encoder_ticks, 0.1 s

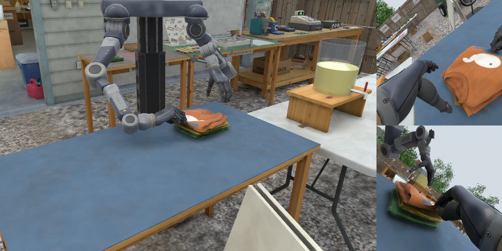R joints 27 56 -97 38 -6 75 55, 527 -7 70, 3 83 -56, -2 56 83, 0, tips 16 49 121, 22 58 126, 6 48 122, -10 43 56, -22 42 51. L joints 67 38 -89 128 13 -92 54, 431 189 133, 9 -8 -99, -97 -24 -7, 96, tips 15 16 121, 21 -108 122, 4 -110 124, -12 -110 120, -28 -107 100. Torso joints 566. Base. Camera 1772 -441 639, -86 32 -41, 33 94 3
2359,2681,946,2485,1983,2904,2678,0,16,49,121,22,58,126,6,48,122,-10,43,56,-22,42,51,2815,2484,1039,3499,2193,1005,2661,96,15,16,121,21,-108,122,4,-110,124,-12,-110,120,-28,-107,100,566,0,0,2048

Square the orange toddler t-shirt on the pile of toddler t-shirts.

2360,2681,946,2481,1983,2908,2679,0,19,70,110,20,39,118,6,42,118,-10,43,55,-22,42,51,2815,2484,1039,3499,2193,1005,2661,96,15,16,121,21,-108,122,4,-110,124,-12,-110,120,-28,-107,100,566,0,0,2048
